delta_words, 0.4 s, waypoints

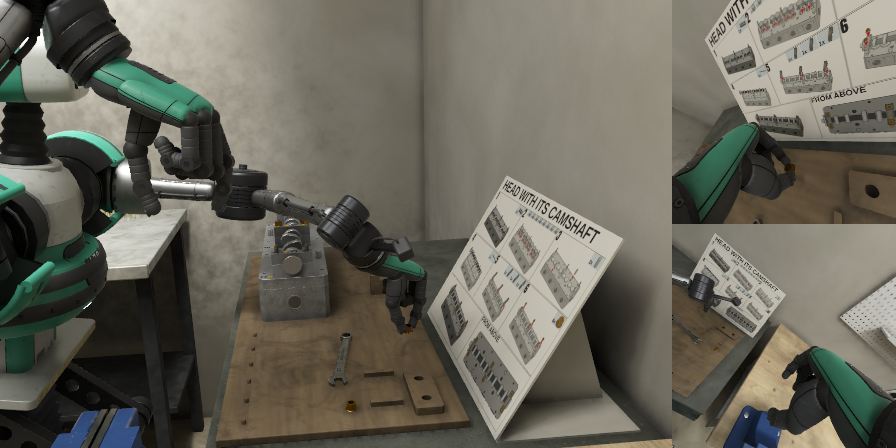R -150 126 589, 0 100 0, 100 0 7, 30, tips 15 16 125, 15 78 126, 6 44 74, -10 40 66, -22 39 59. L 97 423 947, 4 100 3, -76 5 -65, 1, tips 15 -34 124, 16 -57 125, 7 -44 68, -10 -40 60, -21 -39 55. Base. Camera 1341, -1 26 97, 100 5 0

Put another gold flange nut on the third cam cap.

R away 1 tipaway 0 open 1t500500500m500500500r500500500l500500500 L left 77 up 50 away 58 ccw 7 close 1t501487496i502513495m500500497r500499497l500499498 B500500500
